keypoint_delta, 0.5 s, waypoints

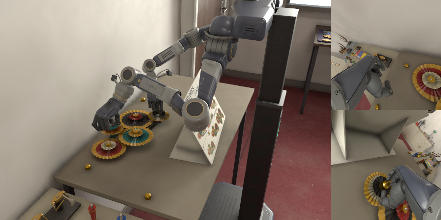R -37 872 1479, 0 100 0, 29 0 -96, 19, tips 17 23 107, 17 70 108, 7 43 72, -10 40 63, -21 40 56. L -228 732 1101, 1 100 0, 83 0 56, 19, tips 16 -23 107, 17 -71 108, 6 -43 74, -10 -40 66, -21 -39 59. Base. Camera 1735, 0 50 86, 100 0 0

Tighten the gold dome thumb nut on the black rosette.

R501499499487501484515501512t500500500i499499500m500500502r500500503l500500503 L500500500t500500500i500499500m500499499r500500500l501500499 B500500500
